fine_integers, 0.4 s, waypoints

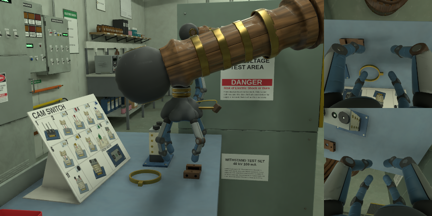R 660 -331 1058, 0 0 -100, -26 -97 0, 50, tips 0 -35 179, 34 0 178, 0 35 179, -35 0 179. L 544 46 951, -1 1 -100, -87 50 1, 99, tips 0 59 179, 60 0 179, 0 -59 179, -59 0 179. Camera 154 1022 1274, 42 -89 -17, -91 -42 -2
66005,-33150,105782,31130,-4043,-68,4959,0,-3463,17857,3429,-42,17845,24,3457,17864,-3478,18,17853,54371,4625,95081,15746,-27133,-164,9901,0,5921,17905,5969,3,17893,-1,-5940,17898,-5919,4,17891

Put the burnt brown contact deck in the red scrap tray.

65995,-33170,105807,31131,-4045,-73,4921,0,-3474,17857,3392,-105,17865,4,3424,17898,-3492,7,17849,54484,-5629,90299,15356,-27436,13,9946,0,5947,17910,6006,3,17899,0,-5977,17904,-5954,4,17897
